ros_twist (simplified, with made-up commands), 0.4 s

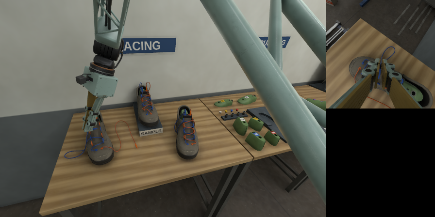R 851 334 156, -17 39 -91, 88 48 5, 5. Camera 305 176 585, 79 -25 -56, -28 -96 3

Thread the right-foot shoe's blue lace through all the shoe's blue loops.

twist: {linear: {x: 0.019, y: -0.035, z: -0.030}, angular: {x: -0.03, y: 0.00, z: -0.05}}
gripper: {position: 0.000}
